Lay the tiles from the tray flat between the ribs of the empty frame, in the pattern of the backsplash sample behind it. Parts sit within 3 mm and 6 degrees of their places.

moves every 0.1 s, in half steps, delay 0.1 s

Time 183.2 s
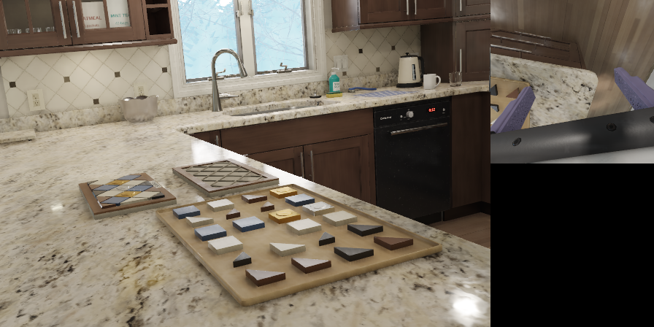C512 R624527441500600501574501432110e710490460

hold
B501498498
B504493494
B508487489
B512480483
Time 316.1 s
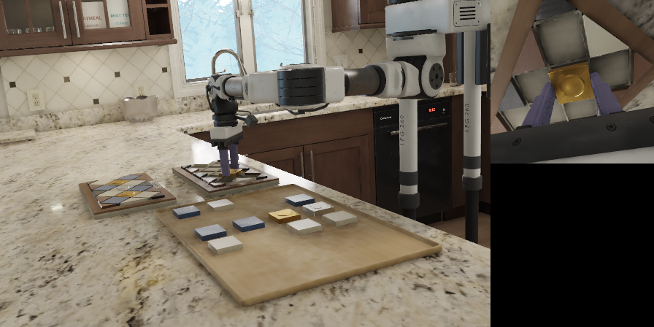C512 R484581598501600501464501407049e528521518

R500510500500500500505
hold
hold
hold
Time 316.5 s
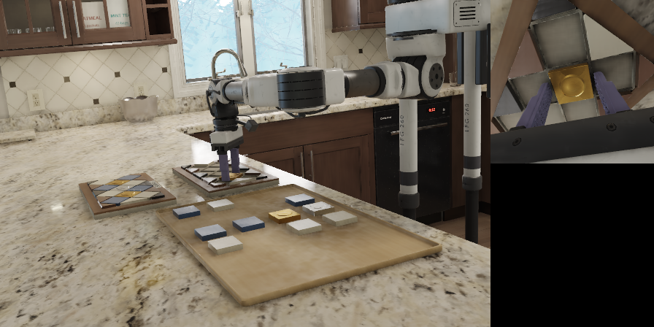C512 R484583598501600501464501407059e528522518

hold
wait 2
R500490500
R502480498
R507470488500494500500
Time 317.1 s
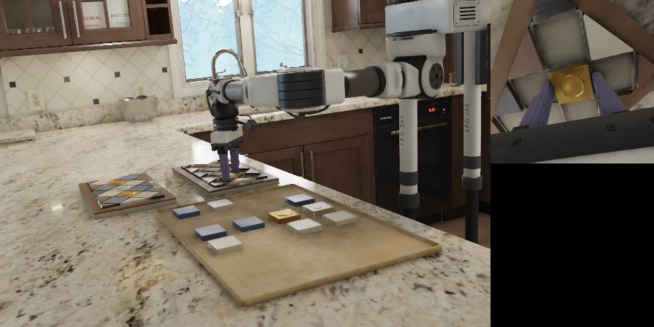C512 R484582598501600501464501407054e528521518

R515466473500486500506
R528470453500480500500
R541478436500478500500e549494444
R550488420500476500500
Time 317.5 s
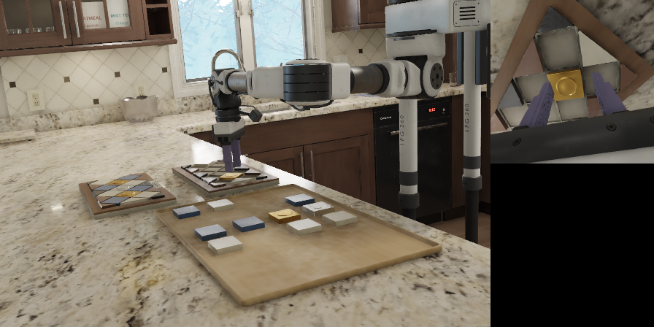C512 R488575591500600501474501403060e535518510

R554494410500476500500
R558496407500478500500
R558498407500478498500
R558500407500476498500
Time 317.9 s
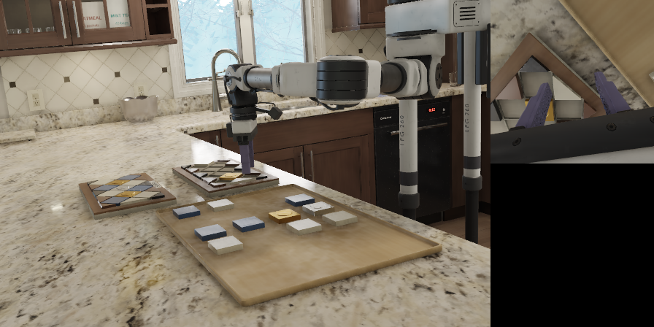C512 R498574574500600501489501401060e548518498

R558500407500476498500
R558500407500478500500
R558500407500478500500
R558500407498476500500e616508467
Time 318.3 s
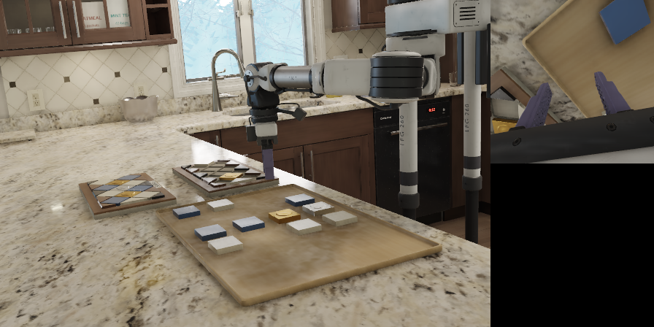C512 R512574552500600501508501400060e577518484

R558500407498476498500
R558504407500478498500
R556508406500478498500
R552514416498476500500
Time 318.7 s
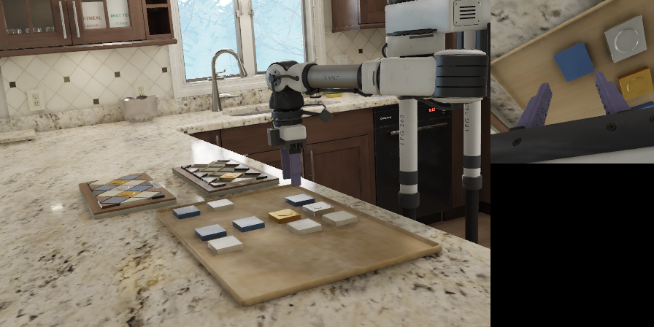C512 R524575532500600501525501403060e602520480

R543518430498478500500
R530520451500482500500
R517520469500486500500
R509512484500492498500
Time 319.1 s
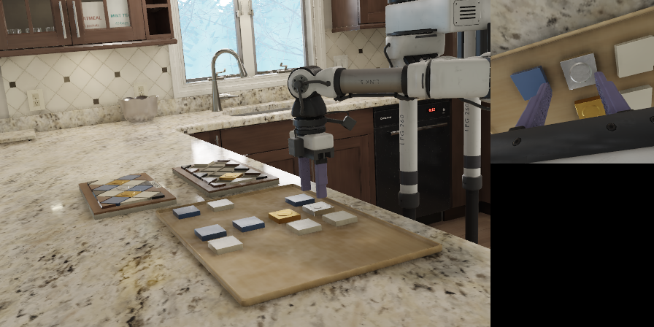C512 R532578519500600501539501408060e616522481

hold
R500500500
hold
R500502500
